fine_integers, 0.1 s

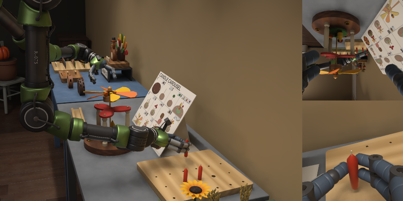R 530 -448 99, 76 -55 -35, -60 -80 -5, 8, tips 0 -12 145, 12 12 147, -12 13 147. L 661 166 221, -33 -79 -51, 90 -43 9, 90, tips 0 54 145, 12 -53 146, -12 -53 146. Base. Camera -493 -1123 685, 73 61 -32, 65 -76 3
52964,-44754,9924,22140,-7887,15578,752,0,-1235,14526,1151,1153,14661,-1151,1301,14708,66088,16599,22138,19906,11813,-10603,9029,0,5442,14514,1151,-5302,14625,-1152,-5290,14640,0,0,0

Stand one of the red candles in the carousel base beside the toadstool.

52461,-41011,9756,23723,-6075,16518,0,0,53,14013,1151,168,14295,-1151,114,14232,66089,16593,22141,19909,11816,-10600,9034,0,5504,14508,1152,-5306,14605,-1152,-5280,14619,3,-2,-3
